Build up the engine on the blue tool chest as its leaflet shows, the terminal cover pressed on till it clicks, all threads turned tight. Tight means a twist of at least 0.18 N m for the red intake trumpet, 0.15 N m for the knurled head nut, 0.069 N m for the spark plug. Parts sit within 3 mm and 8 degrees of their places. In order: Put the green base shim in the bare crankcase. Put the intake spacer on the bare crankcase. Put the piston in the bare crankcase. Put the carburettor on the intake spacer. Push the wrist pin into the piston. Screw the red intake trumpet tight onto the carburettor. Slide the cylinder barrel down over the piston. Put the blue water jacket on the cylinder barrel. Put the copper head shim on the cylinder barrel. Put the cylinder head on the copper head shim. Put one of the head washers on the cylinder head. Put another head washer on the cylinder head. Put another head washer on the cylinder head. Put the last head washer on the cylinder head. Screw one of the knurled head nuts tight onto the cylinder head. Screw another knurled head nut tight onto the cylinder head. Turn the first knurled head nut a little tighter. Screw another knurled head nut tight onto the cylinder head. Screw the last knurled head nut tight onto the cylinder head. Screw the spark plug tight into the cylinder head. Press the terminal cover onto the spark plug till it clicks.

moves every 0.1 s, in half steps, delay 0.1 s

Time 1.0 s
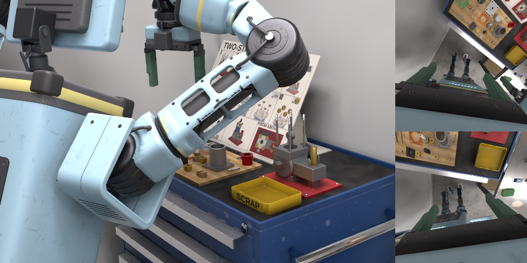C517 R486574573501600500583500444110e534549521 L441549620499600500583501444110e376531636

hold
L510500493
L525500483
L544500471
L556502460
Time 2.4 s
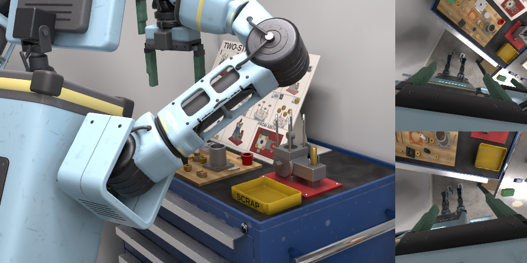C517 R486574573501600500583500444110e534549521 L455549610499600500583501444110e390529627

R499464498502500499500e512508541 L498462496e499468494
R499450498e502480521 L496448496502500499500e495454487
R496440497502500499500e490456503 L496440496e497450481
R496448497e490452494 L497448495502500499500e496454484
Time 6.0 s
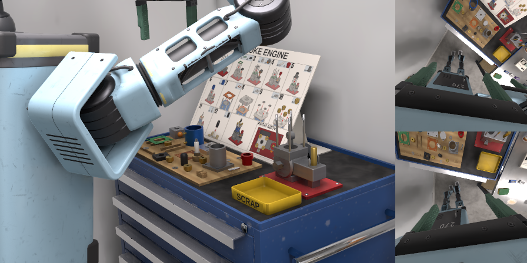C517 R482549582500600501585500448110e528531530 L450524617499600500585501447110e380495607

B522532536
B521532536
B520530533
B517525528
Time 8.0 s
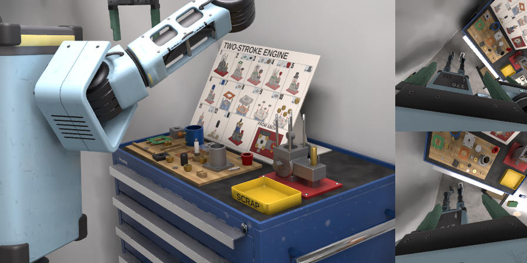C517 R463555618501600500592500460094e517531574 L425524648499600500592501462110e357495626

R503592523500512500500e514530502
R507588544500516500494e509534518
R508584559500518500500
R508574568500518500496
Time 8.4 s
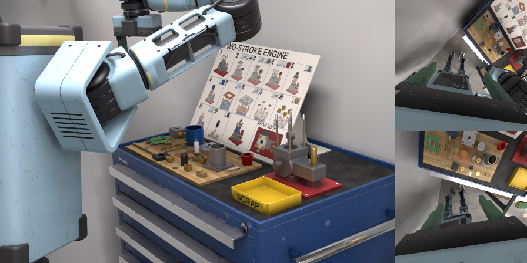C517 R464575625500600500588499452081e519536574 L426524648499600500592501462110e357495626

R509568574501518502500
R510566578503520501497
R512564581502522499500
R510562582500520500496e477520548
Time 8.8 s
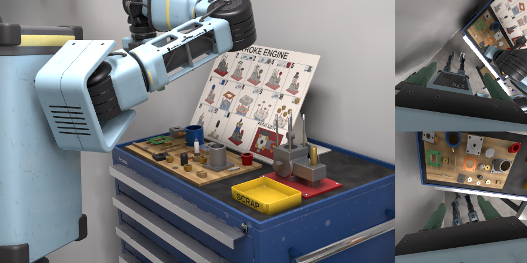C517 R466590641500600500580500439074e518543583 L425524647499600500592501462110e357495626

R510562582500520500500
R510560582502520499497
R511560584502520499500
R510560582502520499497
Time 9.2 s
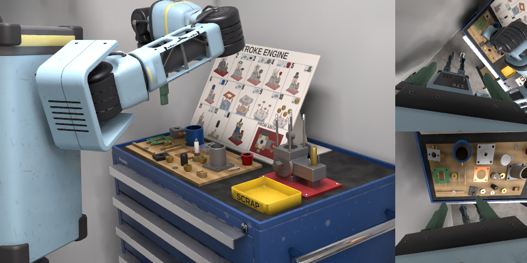C517 R468603659500600499569499428067e512548594 L425524648499600500592501462110e357495626

R510558578502520499500
R509552571503518501500
R506542555503514501500
R504534538502510499500
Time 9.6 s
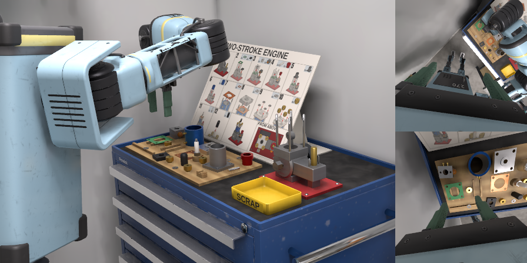C517 R470615675500600500559500419064e504556605 L425524648499600500592501462110e357495626

R502532526502506499500
R502536517500504500497
R503536510500502500497
R500532504
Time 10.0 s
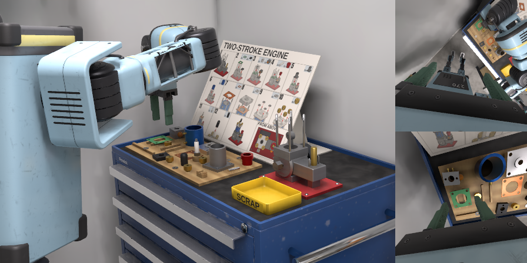C517 R471623680500600499555499416061e499561609 L425524647499600500592501462110e357495626

R498518501
hold
hold
hold
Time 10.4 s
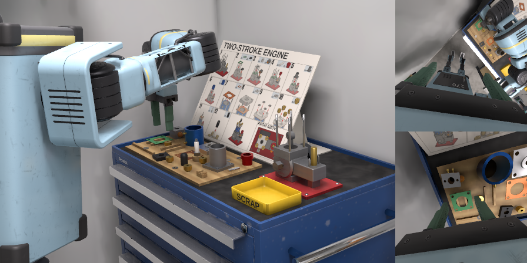C517 R471626680500600500555500416061e499563609 L425524647499600500592501462110e357495626

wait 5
R501502502
R504506503501500502500
R503508501
R503510501
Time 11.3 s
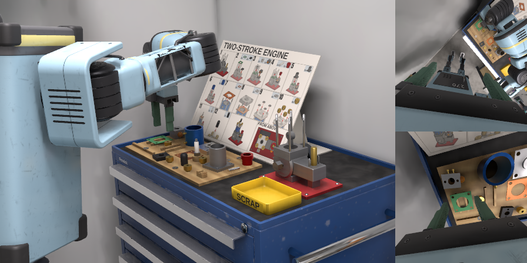C517 R471627680499600500555500416061e499563609 L425524648499600500592501462110e357495626

R500510500
R498510501
R500510500
R500510500
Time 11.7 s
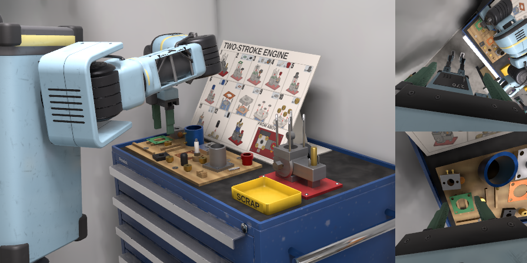C517 R471629681499600500555500416061e499564609 L425524648499600500592501462110e357495626

R500510500
R500510500
R500512500
R500512500
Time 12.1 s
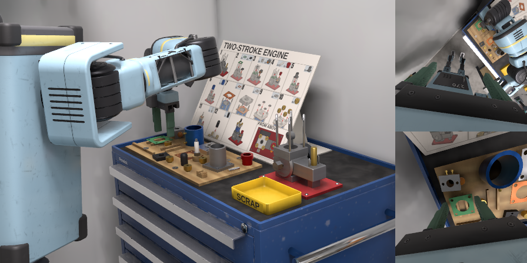C517 R471632681499600500555501416061e499566610 L425524648499600500592501462110e357495626

R500510500
R500510500
R500510500
R500510500
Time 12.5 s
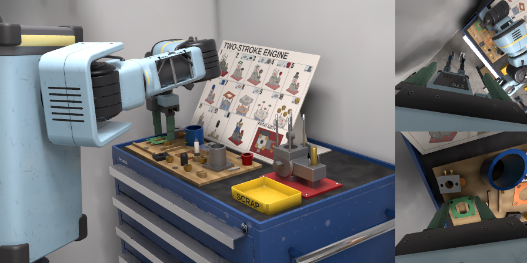C517 R471634681499600500555500416061e499567610 L425524648499600500592501462110e357495626

R500508500
hold
hold
hold
R500500500502500499484
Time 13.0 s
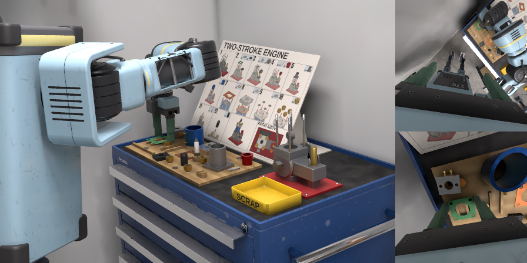C517 R471635681499600500555501416061e498568610 L425524648499600500592501462110e357495626

hold
R500500500500500500500
hold
hold
hold
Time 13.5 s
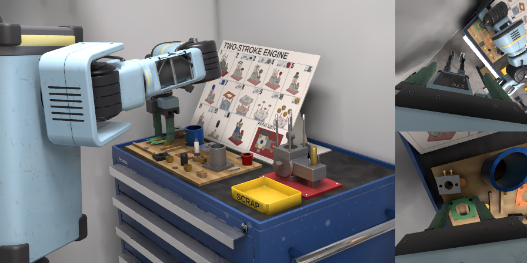C517 R471635681499600501555501416057e499568610 L425524648499600500592501462110e357495626

R500480500
R502458499
R505432497e505458493
R511420490
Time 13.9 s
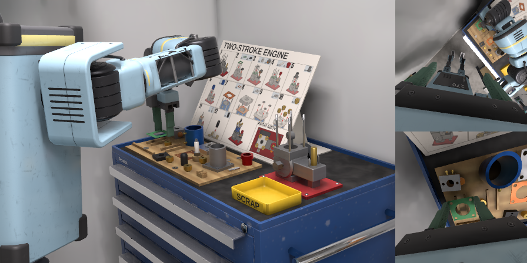C517 R471629680500600501555501416057e499565609 L425524648499600500592501462110e357495626

R528426472
R547446451
R563460439
R570470431
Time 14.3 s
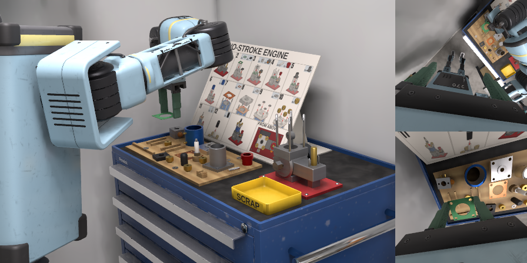C517 R479615673500600501555501417057e506557603 L425524648499600500592501462110e357495626

R573476427
R573476427
R571474428
R571474428e539488422
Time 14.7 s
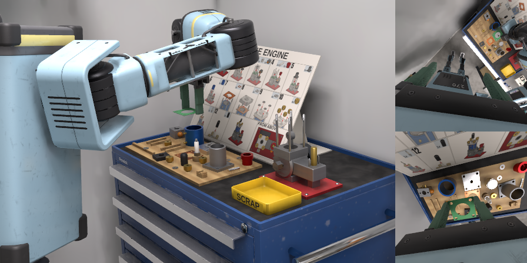C517 R495609657499600501555501416057e519555586 L425524648499600500592501462110e356495626

R572474430
R572476430
R573474427
R573474427
